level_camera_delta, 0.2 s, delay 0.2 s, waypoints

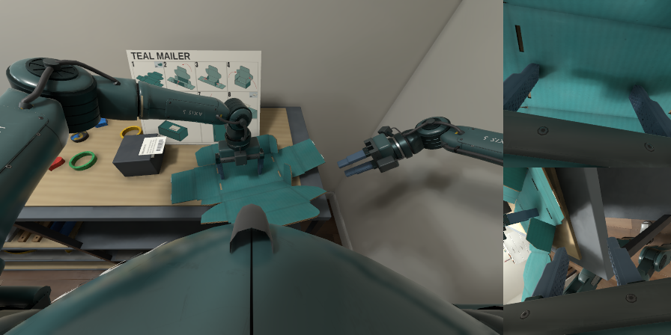R 282 442 345, -75 66 0, 66 75 0, 47. L -33 485 360, 2 100 -10, 99 0 16, 110. Base. Head 0 52. Camera 510, 0 79 62, 100 0 0

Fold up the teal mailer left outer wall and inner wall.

R501500501500500500500 L523511484498514499501 B500499499 E499499
